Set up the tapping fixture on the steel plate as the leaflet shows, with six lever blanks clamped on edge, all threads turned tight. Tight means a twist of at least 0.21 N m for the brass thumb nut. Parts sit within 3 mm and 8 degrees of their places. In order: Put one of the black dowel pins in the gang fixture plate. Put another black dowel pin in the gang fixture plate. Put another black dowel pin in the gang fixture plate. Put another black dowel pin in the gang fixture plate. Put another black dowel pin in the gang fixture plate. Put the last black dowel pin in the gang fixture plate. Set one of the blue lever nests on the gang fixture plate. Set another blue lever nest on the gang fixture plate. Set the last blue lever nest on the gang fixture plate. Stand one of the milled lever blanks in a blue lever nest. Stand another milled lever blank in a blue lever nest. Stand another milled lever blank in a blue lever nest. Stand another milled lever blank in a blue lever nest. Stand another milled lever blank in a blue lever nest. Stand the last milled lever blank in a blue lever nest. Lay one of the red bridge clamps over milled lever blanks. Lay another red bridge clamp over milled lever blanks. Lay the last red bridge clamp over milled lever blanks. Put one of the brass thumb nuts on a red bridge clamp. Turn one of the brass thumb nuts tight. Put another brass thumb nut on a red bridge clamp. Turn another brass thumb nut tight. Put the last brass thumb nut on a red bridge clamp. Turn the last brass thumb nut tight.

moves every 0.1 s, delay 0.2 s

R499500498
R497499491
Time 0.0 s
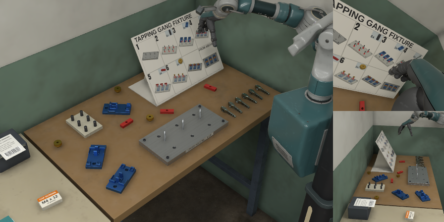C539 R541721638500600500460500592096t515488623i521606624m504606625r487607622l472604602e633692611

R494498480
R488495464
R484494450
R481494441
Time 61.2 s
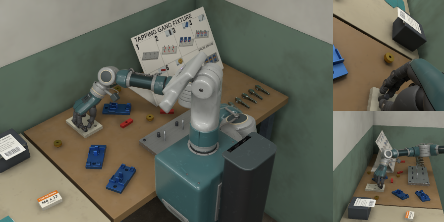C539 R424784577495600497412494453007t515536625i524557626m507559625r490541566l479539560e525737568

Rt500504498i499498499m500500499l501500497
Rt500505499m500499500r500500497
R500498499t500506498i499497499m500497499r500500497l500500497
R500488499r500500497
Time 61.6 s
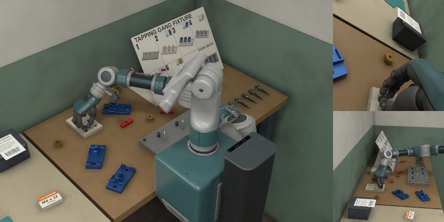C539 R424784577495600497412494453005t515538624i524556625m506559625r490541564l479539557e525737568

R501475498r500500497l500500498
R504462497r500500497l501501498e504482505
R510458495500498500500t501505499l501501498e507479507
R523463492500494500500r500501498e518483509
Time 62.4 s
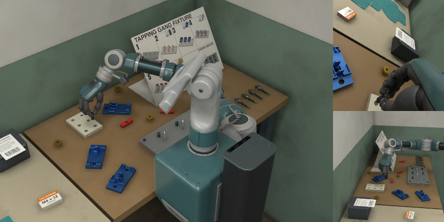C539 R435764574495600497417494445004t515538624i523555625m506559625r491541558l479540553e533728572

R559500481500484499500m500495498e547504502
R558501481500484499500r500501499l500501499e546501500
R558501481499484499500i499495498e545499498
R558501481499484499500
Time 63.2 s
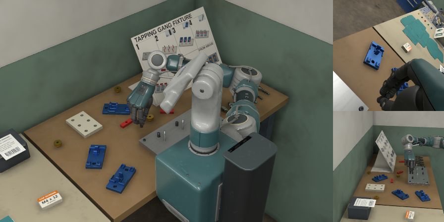C539 R483762560495600496448494415003t515538624i523555625m506558625r490543556l478542551e571729573

R549513484500487499500
R538520487499489499500
R527526491499492500500
R514526495t500507498i500497499m500496498
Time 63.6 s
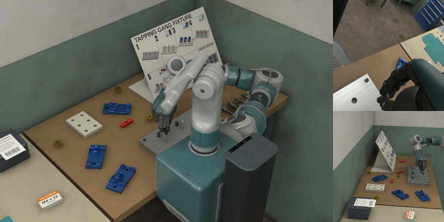C539 R504766554496600495465494407003t515538624i523555625m506558625r490543556l478542551e588728567

R506522498500498500500t500505499i500498500m500497499
R501512499
Rt500506498
Rm500496498
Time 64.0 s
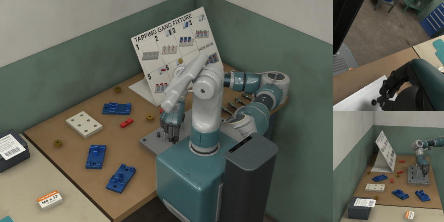C539 R510776552496600494470493405004t514538624i524555625m506559625r490543556l478542551e594729564

Rt500505499m500497499r500500501l500499501
R500500499500500499500t500503499r500500502l500499502
R499501499499500497500i500499499r500499502e497499502
R498503499498500496500r500499502l501499502e495500503
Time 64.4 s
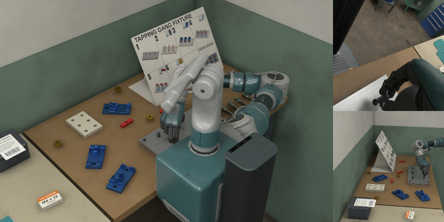C539 R510776552497600494470493405004t514538624i524555625m507559625r490543557l478542551e594729564

R498506499i500499500r500499502
R499508499t500504499
R500507499t500506499i499498500m500496499
R500507499i499498499r500501499
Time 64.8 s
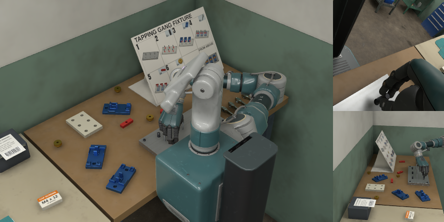C539 R509778552501600492470492405004t514537624i524555625m507559625r490541559l479540554e592730565

R500509499t501505499m500497499
R500511499t500504499
Rt500503499i500499500r500499501
R500502498t500502499m499498499r500499502l500500501
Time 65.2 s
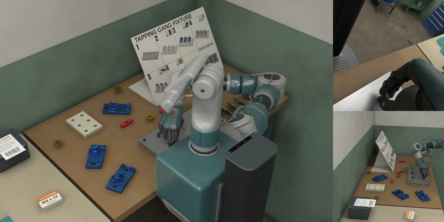C539 R509782552501600492470493405004t515538625i524555625m507558625r490542559l479540554e592731565

Rl500500502
Ri499500500r500500502
R500500499t500501500i499500500m500499500
Ri501500500m501500500r500500499l500500499
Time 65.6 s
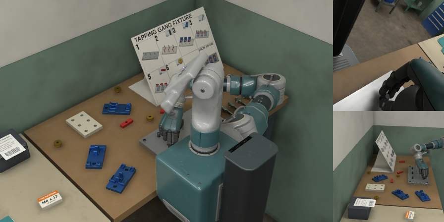C539 R509783552500600492470493405004t515537624i524555625m506558625r490541561l478540555e592731565

R500500499500501500500t500499500i501500500m500501500
Rt500499500i500501500m500501500
R500499499500500500500t500498500i500502500m500502500
Rt500497500i500503500m500503500
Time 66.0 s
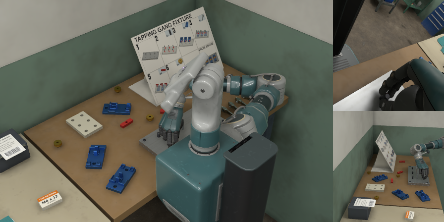C539 R509783552500600492469492405006t514536625i524555626m506559625r490541560l478540555e592731565

R500496499t500494500i500508500m500506500r500500501l500500501
R500487498t500493500i500509500m500506500r500500502l501499502
R497477498500501500500t501499500i500503500m500499500l501499504
R485472497501508500500t501496500i500505500m500503500r500500502l501499503
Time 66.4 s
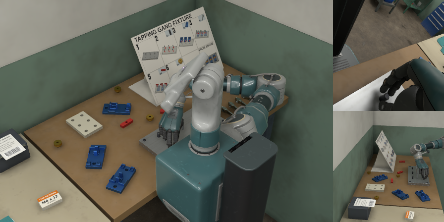C539 R509782552500600492470492405015t514532625i524561626m506564625r490541561l478540555e592731565

R469475496501516500500t501491500i500509500m500508500r500500502l500500502
R453486494501524500500t500485500i500515500m500515500l500500502
R443498493501530500500t500483500i500517500m500517500r499500502e475503510
R439504493501532500500t500482500i499517500m500518500
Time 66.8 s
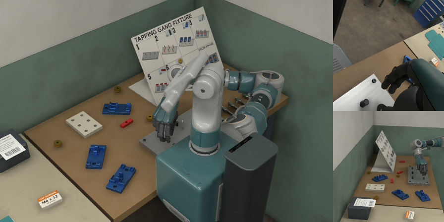C539 R501772551500600493456493410030t515524625i524570626m506570625r490541563l479539558e590730566

R439505493502533500500t500486500i499513500m500513500
R438505492502533500500r500499501
R438505492502533501500
R437506492502533500500
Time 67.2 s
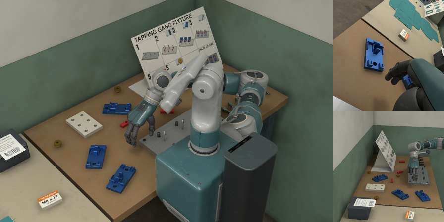C539 R476774549499600496421497438070t515505625i523589626m506590626r490541565l479539560e577732571

R438506493501533500500
R441506493501531500500
R448507494501527500500
R463510495502520500500
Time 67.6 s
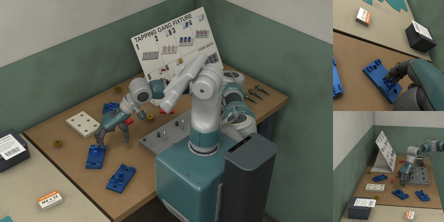C539 R451776547499600498402499480073t515502625i523591626m506591625r490540566l479539560e558734574

R479512497501512500500
R492510499501506500500
hold
hold
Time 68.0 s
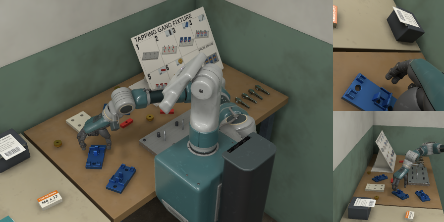C539 R438780546499600500400499504073t515502625i523591626m506591625r490540566l479539560e542737572

hold
R500506499
R500512499
R500516499
R500515499t500501500i500499500m500497500e501504499
